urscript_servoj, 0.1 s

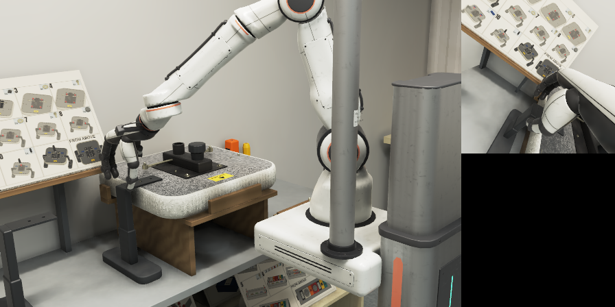R joints -40 10 121 -85 32 94, 575 311 287, 20 2 -98, 98 4 20, 64, tips 21 24 177, 34 109 178, 9 110 178, -14 57 93, -30 56 84. Torso joints 542. Base. Camera -692 1026 748, 72 -64 -27, -67 -74 -3
servoj([-0.6951, 0.1684, 2.1151, -1.4809, 0.5525, 1.6448])
rq_move(135)
set_thumb([0.021, 0.024, 0.177])
set_index([0.034, 0.109, 0.178])
set_middle([0.009, 0.110, 0.178])
set_ring([-0.014, 0.057, 0.093])
set_little([-0.030, 0.056, 0.084])
set_torso([0.542])
set_base([0.000, 0.000, 0.0000])

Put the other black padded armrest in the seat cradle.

servoj([-0.7702, 0.2151, 2.0304, -1.4100, 0.6285, 1.5740])
set_index([0.034, 0.110, 0.178])
set_middle([0.009, 0.109, 0.178])
set_little([-0.030, 0.056, 0.083])
set_base([0.000, 0.000, -0.0005])
